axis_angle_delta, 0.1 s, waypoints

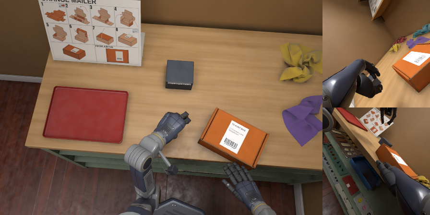R 349 -94 858, 14 14 -98, 71 68 20, 28, tips 55 104 74, 27 143 97, 4 150 106, -18 144 98, -39 123 85. L 470 191 1032, 47 -17 -87, -81 30 -50, 23, tips 15 -28 125, 24 -66 126, 6 -66 125, -10 -40 66, -21 -39 59. Base. Camera 191 168 1941, 32 12 -94, 37 -93 1

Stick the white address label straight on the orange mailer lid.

right position: 3.3 -0.1 0.0; rotation: 0.63 -0.72 -0.30 0.3; gripper: 2.7; index: 0.0 -0.1 0.1; middle: 0.0 0.3 -0.4; ring: 0.1 0.0 0.0
left position: 0.1 -0.1 -0.1; rotation: -0.18 -0.13 0.98 0.8; gripper: 2.4; thumb: 0.0 0.0 0.0; middle: 0.0 0.1 0.0; ring: 0.0 -0.1 -0.1; little: -0.1 0.0 0.0
base: 0.0 0.0 0.0
